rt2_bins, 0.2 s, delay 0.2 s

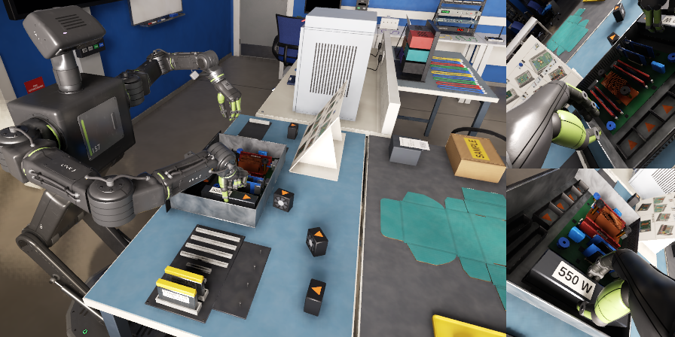R 477 72 76, 2 -5 -100, -1 100 -5, 33, tips 16 23 124, 23 71 125, 7 71 125, -10 43 56, -22 42 51. L 350 398 192, 1 0 -100, -96 26 -1, 13, tips 15 -33 125, 24 -61 125, 7 -61 125, -10 -40 66, -22 -39 60. Base. Camera 789 -715 745, -24 80 -56, 95 30 3

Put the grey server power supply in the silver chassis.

0 128 128 123 128 128 128 207 128 128 128 128 128 128 128 128 128 128 128 128 128 128 128 128 128 128 128 128 128 220 128 128 128 128 128 128 128 128 128 128 128 128 128 128 128 128 128 128
